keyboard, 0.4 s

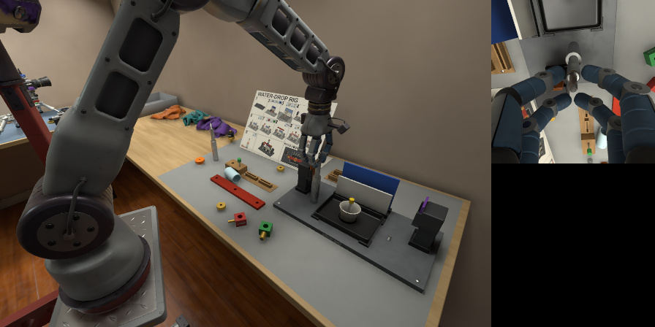R 188 353 592, 1 100 0, -77 1 -64, 17, tips 19 -16 145, 18 17 146, -18 8 146, -18 -10 146. Base. Camera 1291, -3 52 86, 100 6 0

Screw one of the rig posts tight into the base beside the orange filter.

> a3 s4 q16 z8 thumb 0 1 0 index 0 -2 0 middle 0 6 0 ring 0 -3 1
